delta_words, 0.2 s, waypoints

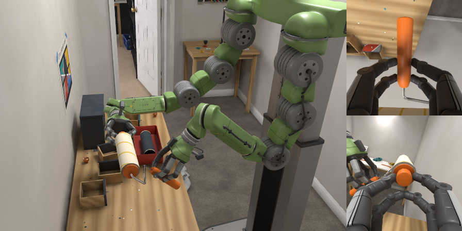R -170 623 967, 23 -1 -97, -94 -28 -22, 26, tips 19 -19 146, 18 23 148, -18 5 141, -18 -5 141. L -34 699 884, -60 79 -14, 23 0 -97, 21, tips 18 18 145, 18 -19 146, -18 -19 146, -18 18 146. Base. Camera 938, 1 48 88, 100 -1 0

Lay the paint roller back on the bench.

R right 9 down 1 away 2 tipaway 7 tipright 27 close 15t500527487i500457476m500480488r500520488 L up 1 tipaway 0 close 15t500477489i501534482m499536480r501464479 B500500500
